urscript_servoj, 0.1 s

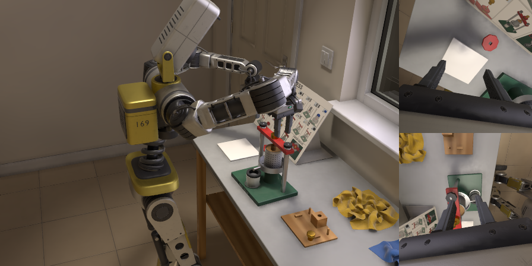R joints 132 43 -125 109 -63 78 129, 409 -194 306, 1 1 -100, -97 -25 -1, 39. L joints 82 46 -85 93 -95 89 67, 480 230 174, -1 0 -100, 36 -93 0, 76. Torso joints 465. Base. Camera -305 -1435 1074, 27 83 -48, 95 -31 -1
servoj([2.3124, 0.7558, -2.1800, 1.9108, -1.0953, 1.3558, 2.2590]) # right
rq_move(165) # right
servoj([1.4315, 0.8062, -1.4914, 1.6153, -1.6611, 1.5620, 1.1771]) # left
rq_move(78) # left
set_torso([0.465])
set_base([0.000, 0.000, 0.0000])

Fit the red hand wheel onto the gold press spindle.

servoj([2.3431, 0.9298, -2.1790, 1.9564, -1.1502, 1.4594, 2.0522]) # right
servoj([1.3671, 0.6777, -1.5194, 1.4595, -1.7193, 1.4766, 1.1639]) # left
set_base([0.000, 0.000, 0.0003])
